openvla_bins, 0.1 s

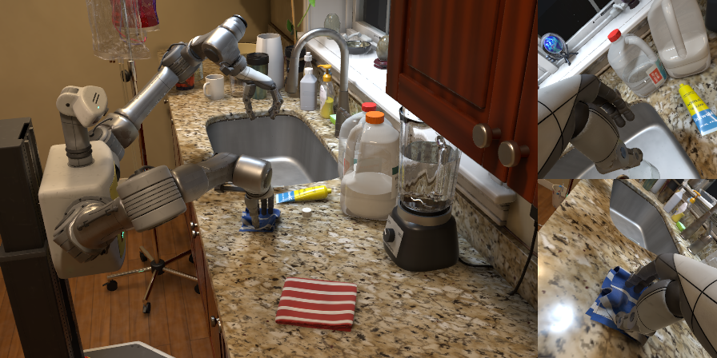R -30 114 1574, 4 87 49, 12 -49 86, 47, tips 17 44 134, 25 107 136, 6 107 135, -12 108 131. L -18 -186 1728, 4 90 44, -99 11 -13, 40, tips 14 -23 134, 25 -79 135, 6 -79 135, -11 -79 131. Camera 1730, -3 -90 -44

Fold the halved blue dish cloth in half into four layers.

128 125 127 128 128 128 115 128 128 128 128 128 128 128 128 128 128 128 128 128 128 128 128 128 128 100 128 128 128 128 128 128 128 128 128 128 128 128
